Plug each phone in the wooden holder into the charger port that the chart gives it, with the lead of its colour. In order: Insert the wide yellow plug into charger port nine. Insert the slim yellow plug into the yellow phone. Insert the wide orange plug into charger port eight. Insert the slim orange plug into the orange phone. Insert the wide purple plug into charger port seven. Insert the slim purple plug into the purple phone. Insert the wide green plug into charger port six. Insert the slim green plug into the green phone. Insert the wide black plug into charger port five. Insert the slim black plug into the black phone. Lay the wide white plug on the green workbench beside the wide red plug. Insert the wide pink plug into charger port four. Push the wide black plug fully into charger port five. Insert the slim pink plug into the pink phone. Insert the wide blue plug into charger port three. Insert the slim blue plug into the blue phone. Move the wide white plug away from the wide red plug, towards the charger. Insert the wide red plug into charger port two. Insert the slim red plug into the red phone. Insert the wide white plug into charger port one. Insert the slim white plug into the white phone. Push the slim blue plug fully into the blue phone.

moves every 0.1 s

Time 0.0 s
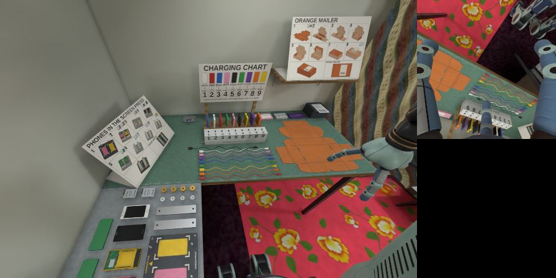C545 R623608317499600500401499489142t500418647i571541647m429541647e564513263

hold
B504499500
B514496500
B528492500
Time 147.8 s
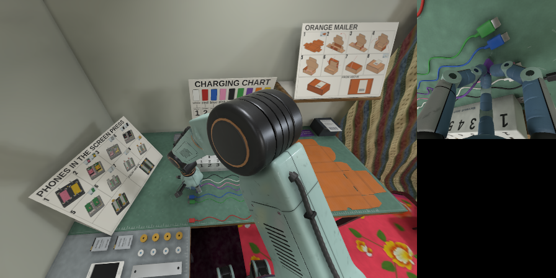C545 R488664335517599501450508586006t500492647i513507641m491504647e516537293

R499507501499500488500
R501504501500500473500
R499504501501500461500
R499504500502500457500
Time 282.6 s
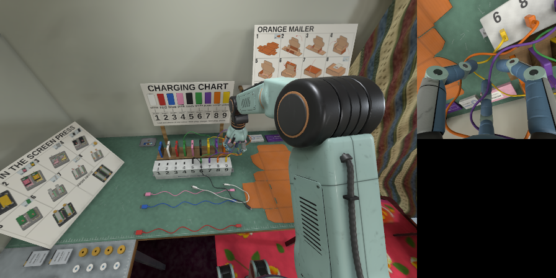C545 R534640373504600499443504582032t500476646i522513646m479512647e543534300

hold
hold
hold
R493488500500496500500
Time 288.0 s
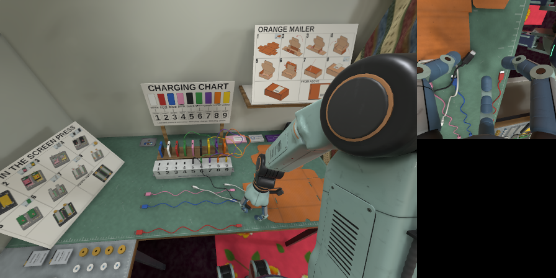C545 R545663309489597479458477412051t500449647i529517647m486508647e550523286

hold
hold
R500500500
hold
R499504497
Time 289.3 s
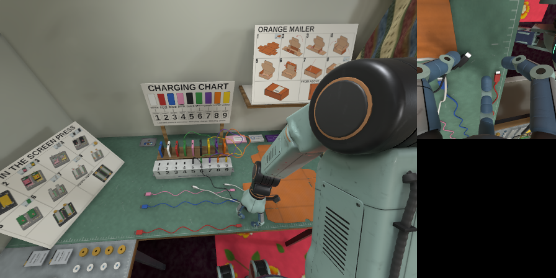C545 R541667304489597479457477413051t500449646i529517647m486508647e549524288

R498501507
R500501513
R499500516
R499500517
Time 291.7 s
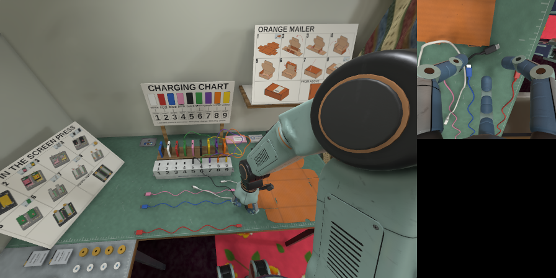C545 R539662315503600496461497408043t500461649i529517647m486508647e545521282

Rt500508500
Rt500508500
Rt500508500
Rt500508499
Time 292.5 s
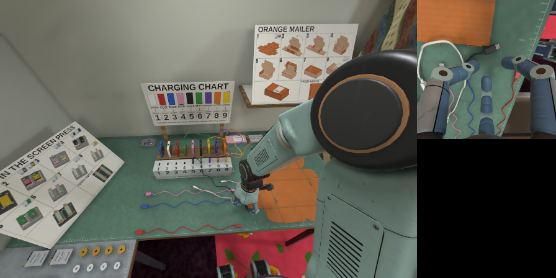C545 R539662315503600496461497408030t500481648i529517647m486508647e545521282

hold
hold
hold
R506508506501508500500
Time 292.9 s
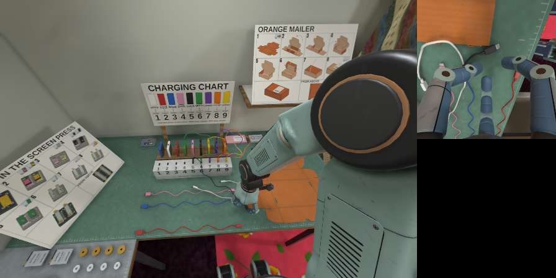C545 R539662315503600496461497408027t500485646i529517647m486508647e545521282

R511515512501516500500
R510516511500514500500
R505514506500507500500
R502511501
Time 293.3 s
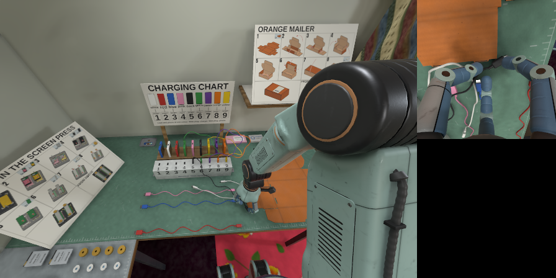C545 R542669319502600496446498416027t500485646i529517647m486508647e545525289

R500507499
R500504499
R501504498i501501501
R501504498
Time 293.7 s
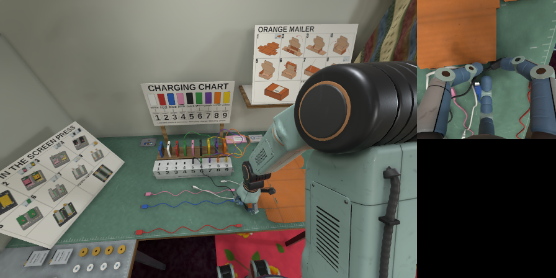C545 R542670318502600496446498416025t500485646i527516645m486508647e545526291

R501504498
hold
hold
R500503499t500499501
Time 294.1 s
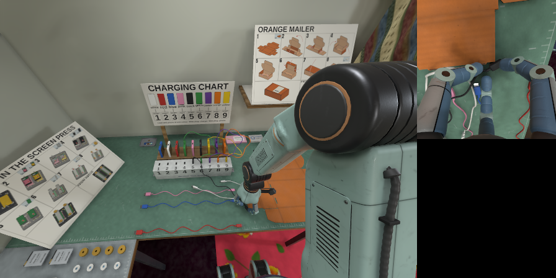C545 R543670318502600495446498416024t500485646i526515644m486508647e546526291

hold
hold
R500499499
R500494499t500498501
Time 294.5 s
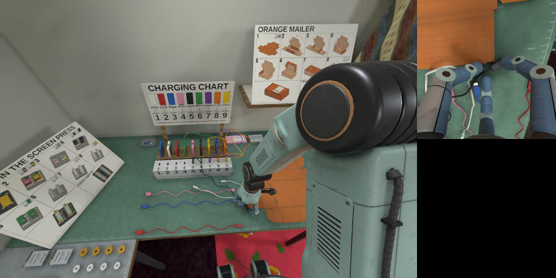C545 R543669318502600496446498416027t500484647i529516646m486508647e546526290

R500494500t500499500
Rt500500499
Rt500501499
hold
Ri499499500
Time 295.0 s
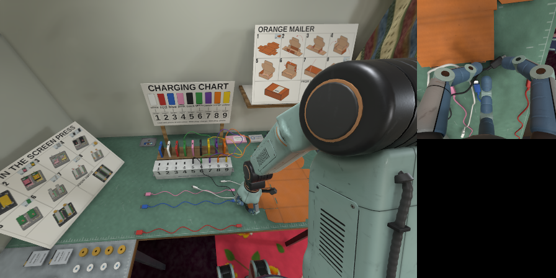C545 R543668318502600496446498416027t500484647i529517646m486508647e546525289

Ri496498501
hold
Ri496498500
Ri496498500
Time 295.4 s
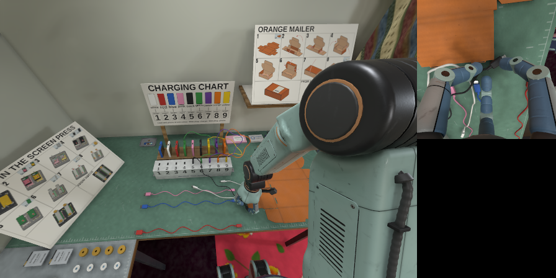C545 R543668318502600496446498416025t500484647i526515647m486508647e546525289

hold
Ri498499500
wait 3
Ri504502499
hold
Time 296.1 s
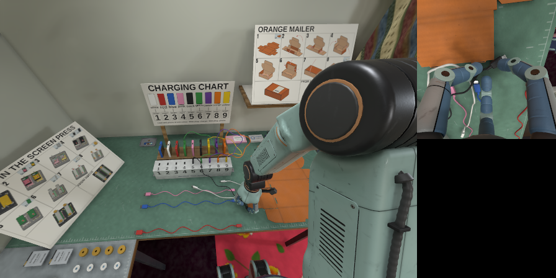C545 R543668318502600496446498416024t500484646i524514646m486508647e546525289

Ri504502500
Ri504502500
hold
hold
hold
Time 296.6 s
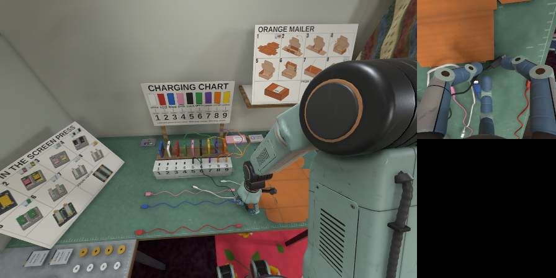C545 R543668318502600496446498416027t500484646i529517646m486508647e546525289

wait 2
R499501502
R498502504
R498504503
R499506501
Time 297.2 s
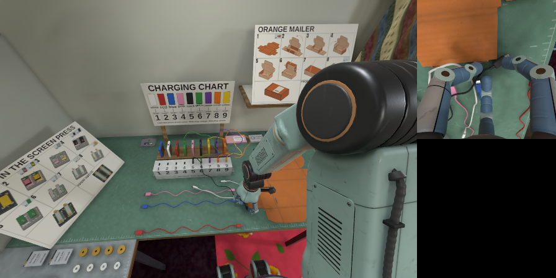C545 R542669319502600496446498416027t500484646i529517646m486508647e545526290

R501504499
R501503498i501501501
R501503497
R502503497i502501501
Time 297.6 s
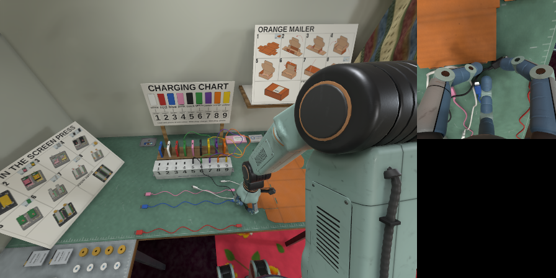C545 R542670318502600496446498416025t500484646i527515645m486508647e545526291

hold
hold
hold
R501502499t500505500i500500502m505497499
R501502497
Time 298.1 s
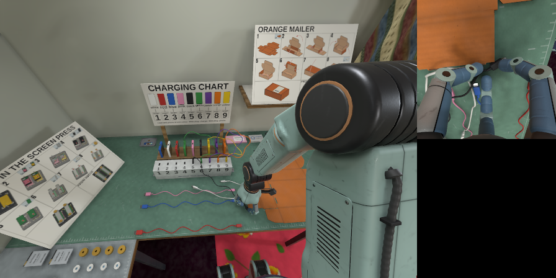C545 R543670318502600496446498416020t500487647i524514644m488507647e546526290

R501502497t500505500i500500502m505497500
R502502497t500505500i500500502m504498500
R502502497t500505500i500500502m504498500
R502502497t500505500i500500503m504497500
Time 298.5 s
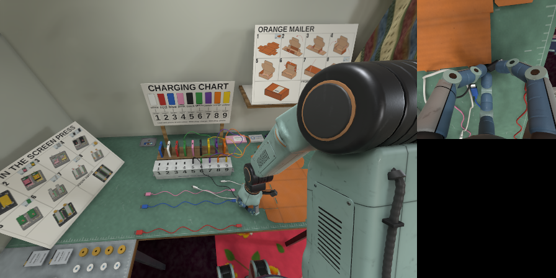C545 R543670316502600496446498416010t500492647i520512644m493505647e546526290

R501501497t500504500i501500503m504497500
R501500498t500501500i501500503m501499500
R501499498i499499502
R501497498t500501499i498499502
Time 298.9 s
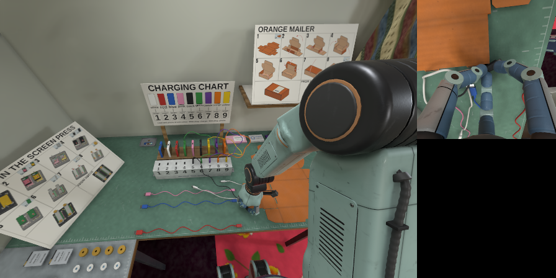C545 R544669316502600496446498416008t500493648i518510646m493505648e546525289

R501493499i497498501
R500490500i496497500
R500487500i495497500
R500486500i495497500
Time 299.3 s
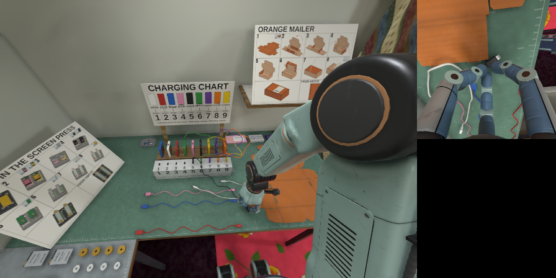C545 R544664315502600496446498416005t500493647i514508647m493505648e547522285

R500491500i495497500
Ri495497499
Ri495497499
Ri495497500
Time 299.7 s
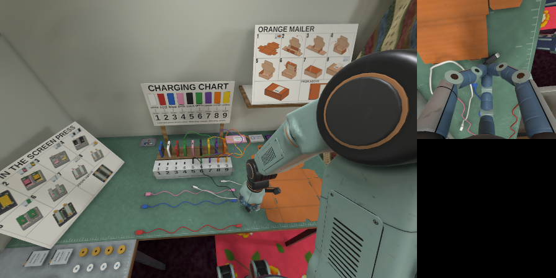C545 R544663315502600496446498416001t500493647i508505647m493505648e547521283

Rt500496499i503502500m497501500
Ri503502500
Rt500496499m497502500
Rt500495500i503502500m497502500
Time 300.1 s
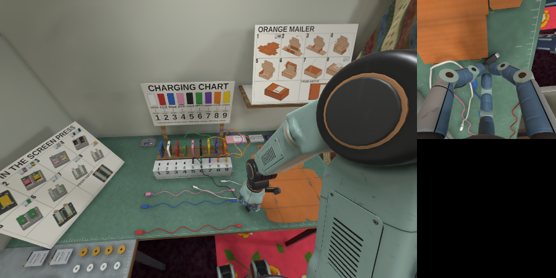C545 R544663315502600496446498416007t500488646i511506647m490506648e547521283

Ri503502500m497502500
Ri503502500m497502500
Ri503502500m497501500
Ri503502499m498501499
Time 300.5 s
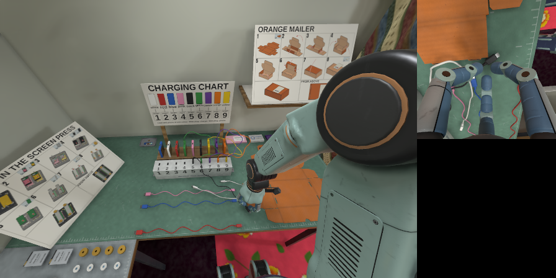C545 R544663315502600496446498416015t500485647i514508647m487508647e547521283

Ri503502499m499500499
Ri503502499
Ri503502499
Ri504502500
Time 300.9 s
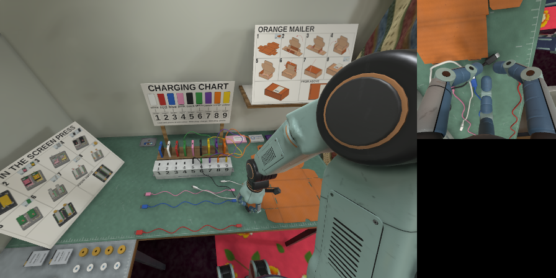C545 R544663315502600496446498416017t500485647i517510645m486508647e547521283

Ri504502500
Ri505503501
Ri505503501
Ri505503501
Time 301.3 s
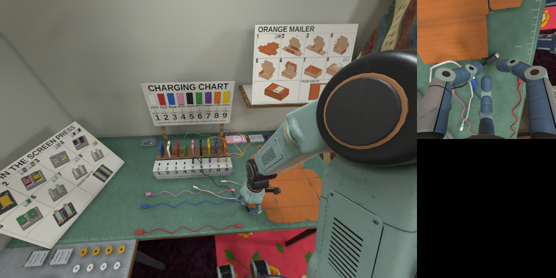C545 R544663315502600496446498416022t500485647i523513646m486508647e547521283

Ri505503501
Ri505503500
Ri505503500
Ri503502500
